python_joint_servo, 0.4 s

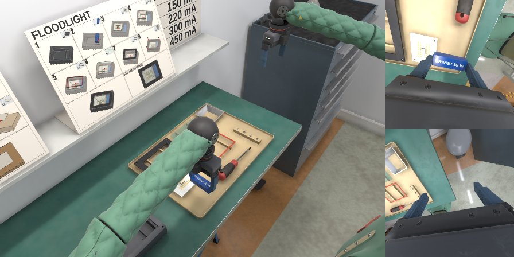R joints 106 59 -85 98 -79 107 -140, 759 -410 234, 0 0 -100, 0 -100 0, 110. L joints 91 49 -79 128 98 -98 -3, 584 146 89, 0 0 -100, -99 -12 0, 79. Torso joints 456. Camera 150 557 863, 56 -48 -68, -67 -75 -2
right.servo_j([1.852, 1.037, -1.484, 1.709, -1.383, 1.870, -2.436])
right.gripper.move(0.110)
left.servo_j([1.597, 0.853, -1.386, 2.237, 1.703, -1.718, -0.053])
left.gripper.move(0.079)
torso.move(0.456)

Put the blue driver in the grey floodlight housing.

right.servo_j([1.854, 1.036, -1.483, 1.706, -1.381, 1.873, -2.437])
left.servo_j([1.626, 0.929, -1.385, 2.228, 1.732, -1.730, 0.517])
left.gripper.move(0.076)
torso.move(0.454)
